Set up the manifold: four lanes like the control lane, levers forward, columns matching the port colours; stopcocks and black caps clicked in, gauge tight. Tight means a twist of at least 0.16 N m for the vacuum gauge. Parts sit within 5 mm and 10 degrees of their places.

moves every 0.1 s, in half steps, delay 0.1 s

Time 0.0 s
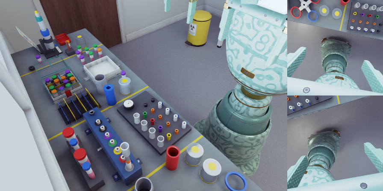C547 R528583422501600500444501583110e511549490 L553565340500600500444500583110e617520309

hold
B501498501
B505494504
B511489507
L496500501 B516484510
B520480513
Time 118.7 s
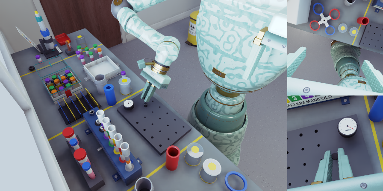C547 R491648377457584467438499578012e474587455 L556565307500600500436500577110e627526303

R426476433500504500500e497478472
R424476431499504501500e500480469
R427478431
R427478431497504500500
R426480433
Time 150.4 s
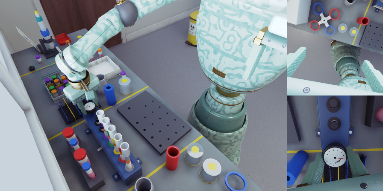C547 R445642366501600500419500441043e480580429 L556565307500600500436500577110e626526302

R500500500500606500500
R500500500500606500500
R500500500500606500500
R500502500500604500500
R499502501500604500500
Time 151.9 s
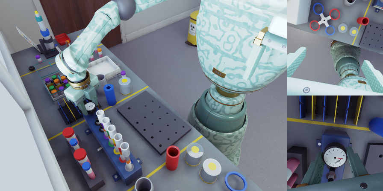C547 R445642365501600500572500570043e479574429 L556565307500600500436500577110e627526302

R500502503503598500500
R500502503501560499500
R501502504501522499500
hold
hold
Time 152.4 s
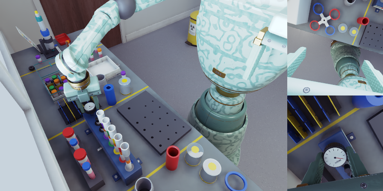C547 R445642365501600499596499529043e479573429 L556565307500600500436500577110e627526303

R501502504501490499510
R501502504501476499500
R500502503500442500500
R500500500500412500500
R501498501500400500500e500502500
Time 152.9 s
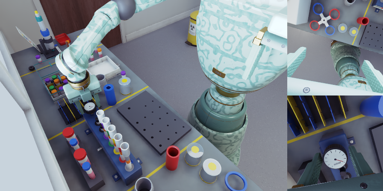C547 R445642366501600500576500564053e479575429 L556565307500600500436500577110e626526302

R501498501500398500500
R500498500500398500500
R501500501500396500500
R500498500500398500500
R500498500500398500500
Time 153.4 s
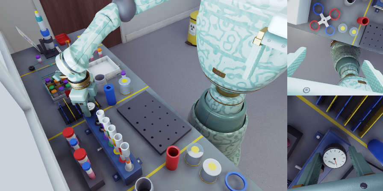C547 R445642366500600500490500600053e479577429 L556565307500600500436500577110e627526303

R503500500500396500500
R500498500500398500500
R500498500500398500500e500500497
R501500501500398500500
R501498501500396500500
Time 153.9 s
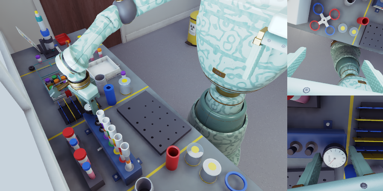C547 R445642366501600500412501548053e479578429 L556565307500600500436500577110e627526302

R500500500500398500500
R500500500500398500500
R500498500500398500500
R500498500500398500500
R501498501500396500500
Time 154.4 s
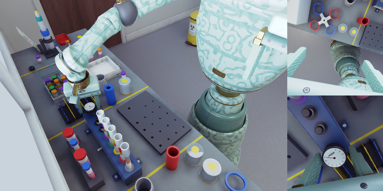C547 R445642366501600500407501463053e480580429 L556565307500600500436500577110e627526302

R501498501500396500500e500500500
R500498500500398500500
R500498500500398500500
R500500500500398500500
R500500500499398501500
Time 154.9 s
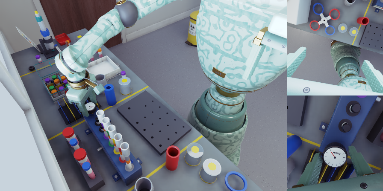C547 R445642366501600500488500401053e481582428 L556565307500600500436500577110e627525302

R501500501500398500500
R500498503500396500500
R500498500500396500500
R500498500500398500500e499498501
R500500500500406500500
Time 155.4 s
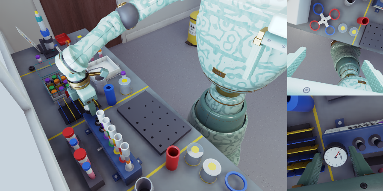C547 R445642366501600500576499435053e481583428 L556565307500600500436500577110e627526302

R499498501500442500500
R501498501500480500500
hold
R500500500500500500500
hold
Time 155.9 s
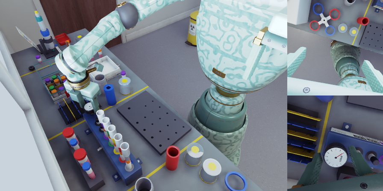C547 R445642366501600500590499457053e481583428 L556565307500600500436500577110e626526303

hold
R501498501499510501485
R501498501499524501500
R500500503500558500500
R500500503500590500500
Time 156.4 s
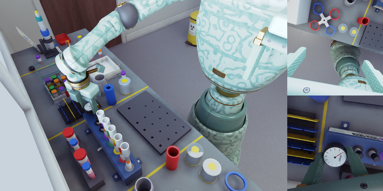C547 R445642365501600500578499438043e481583429 L556565307500600500436500577110e627526303

R500500503500606500492
R500500503500608500500
R501500501500608500500e497490500
R501500501500608500500
R501500501500608500500
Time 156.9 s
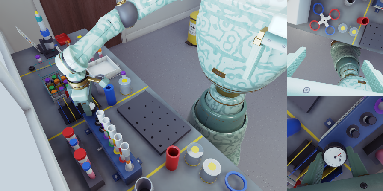C547 R445642366501600500498500400043e481582429 L556565307500600500436500577110e626526303

R501500501500608500500
R501500501500608500500
R500500500500606500500
R500500500500608500500
R500500500500610500500e497488500
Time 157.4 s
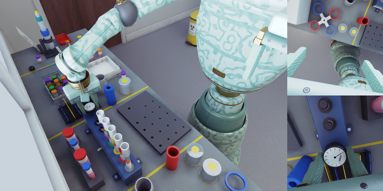C547 R445642366501600500414501449043e480581429 L556565307500600500436500577110e626526303

R500500500500608500500
R500500500500608500500
R500500500500608500500
R500500500500608500500
R500500500500608500500
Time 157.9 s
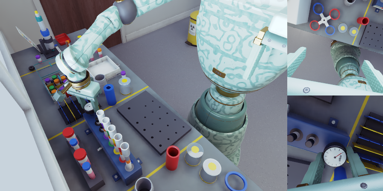C547 R445642366501600500417501556043e479579429 L556565307500600500436500577110e627526303

R497500500500608500500
R499502501500610500500e497488494
R499502501501610501500
R499502501501608501500
R499502501501608499500
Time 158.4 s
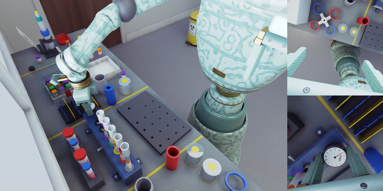C547 R445642365501600499495501600043e479577429 L556565307500600500436500577110e627526303

R497502503501608499500
R497502503503608500500
R499502504503610500500
R500502503501604501500e499486499
R500502503503566500500
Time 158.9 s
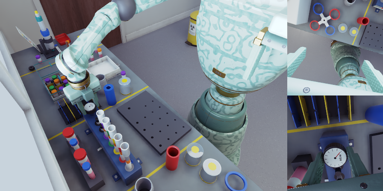C547 R445642365501600499581500558044e479575429 L556565307500600500436500577110e627526302

R501500501501526499500
R501500501500506500500
hold
R501500501500502500504
R501500501500502500520
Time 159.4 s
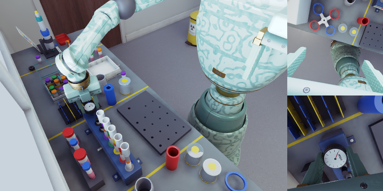C547 R445642366501600500591499542042e479574429 L556565307500600500436500577110e626526302

hold
R500494500
R500468500
R501440501
R506418506
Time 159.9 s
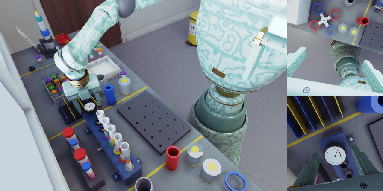C547 R445636366501600500591499541062e478570430 L556565307500600500436500577110e627526303

R511408509
R525414517500490500500
R541426527501480499500
R553436540501474499500
R562446546501470499500
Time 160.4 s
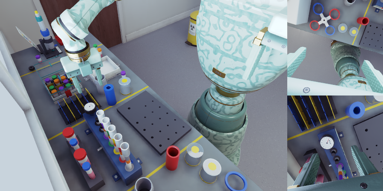C547 R453614371500600500585500552062e474558442 L556565307500600500436500577110e627526302

R560458544500470497500
R551468534500476497500
R528482520501486499500
R510494507
hold
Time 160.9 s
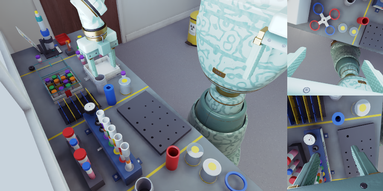C547 R463607379500600500575500566062e472554452 L556565307500600500436500577110e627526302

hold
hold
hold
hold
hold
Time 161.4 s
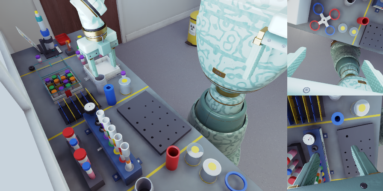C547 R463607379501600500575499566062e472554451 L556565307500600500436500577110e627526303

hold
hold
hold
hold
hold
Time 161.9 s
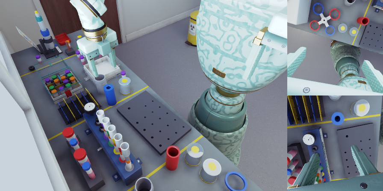C547 R463607379501600500575499566062e472554451 L556565307500600500436500577110e627526303

done
